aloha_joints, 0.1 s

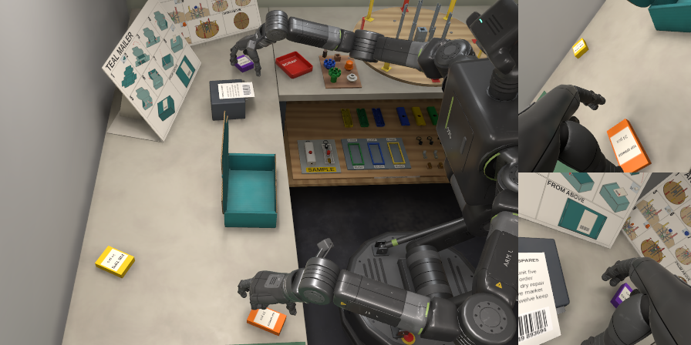R joints 59 51 -30 73 33 -80 43, 606 -525 856, 0 0 -100, 76 -65 0, 87, tips 15 -4 124, 24 97 125, 6 98 126, -10 40 66, -21 39 59. L joints 80 61 -74 86 85 -53 -5, 587 335 847, 1 0 -100, -89 46 -1, 96, tips 15 12 123, 23 -106 124, 6 -106 125, -10 -40 66, -21 -39 60. Torso joints 214. Base. Camera 664 887 1922, -5 -66 -75, -100 5 2
[1.393, 1.068, -1.288, 1.502, 1.480, -0.929, -0.088, 1.00, 0.015, 0.012, 0.123, 0.023, -0.106, 0.124, 0.006, -0.106, 0.125, -0.010, -0.040, 0.066, -0.021, -0.039, 0.060, 1.027, 0.894, -0.527, 1.268, 0.574, -1.401, 0.745, 0.90, 0.015, -0.004, 0.124, 0.024, 0.097, 0.125, 0.006, 0.098, 0.126, -0.010, 0.040, 0.066, -0.021, 0.039, 0.059, 0.214, 0.000, 0.000, 0.000]

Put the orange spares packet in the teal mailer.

[1.393, 1.067, -1.288, 1.501, 1.481, -0.930, -0.088, 1.00, 0.015, 0.012, 0.123, 0.023, -0.106, 0.124, 0.006, -0.106, 0.125, -0.010, -0.041, 0.066, -0.021, -0.039, 0.059, 1.087, 0.856, -0.535, 1.118, 0.484, -1.409, 0.821, 0.90, 0.015, -0.004, 0.124, 0.024, 0.097, 0.125, 0.006, 0.097, 0.125, -0.010, 0.041, 0.065, -0.021, 0.039, 0.059, 0.214, 0.000, 0.000, 0.000]
